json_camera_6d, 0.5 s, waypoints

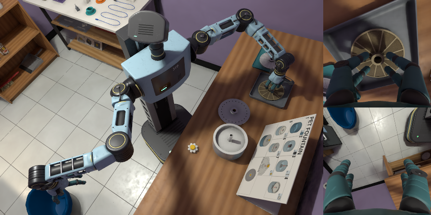R -411 362 998, 14 50 85, 78 -58 22, 112, tips 19 -66 131, 19 66 131, -19 66 131, -19 -66 131. L 655 -122 1324, 14 51 85, -77 59 -23, 35, tips 19 27 131, 19 -25 131, -19 -24 130, -19 25 131. Base. Camera 1201, -14 -51 -85
{"right": {"position": [-0.411, 0.362, 0.998], "rotation": [-0.605, -0.637, 0.477, 0.784, -0.583, 0.215], "gripper": 0.112, "thumb": [0.019, -0.066, 0.131], "index": [0.019, 0.066, 0.131], "middle": [-0.019, 0.066, 0.131], "ring": [-0.019, -0.066, 0.131]}, "left": {"position": [0.655, -0.122, 1.324], "rotation": [0.616, 0.624, -0.481, -0.775, 0.591, -0.225], "gripper": 0.035, "thumb": [0.019, 0.027, 0.131], "index": [0.019, -0.025, 0.131], "middle": [-0.019, -0.024, 0.130], "ring": [-0.019, 0.025, 0.131]}, "base": [0.000, 0.000, 0.000]}

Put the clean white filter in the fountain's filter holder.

{"right": {"position": [-0.411, 0.362, 0.998], "rotation": [-0.605, -0.637, 0.478, 0.783, -0.583, 0.215], "gripper": 0.112, "thumb": [0.019, -0.066, 0.131], "index": [0.019, 0.066, 0.131], "middle": [-0.019, 0.066, 0.131], "ring": [-0.019, -0.066, 0.131]}, "left": {"position": [0.695, -0.303, 1.394], "rotation": [0.616, 0.625, -0.480, -0.775, 0.591, -0.225], "gripper": 0.041, "thumb": [0.018, 0.028, 0.131], "index": [0.019, -0.029, 0.131], "middle": [-0.019, -0.028, 0.131], "ring": [-0.019, 0.028, 0.131]}, "base": [0.000, 0.000, 0.000]}
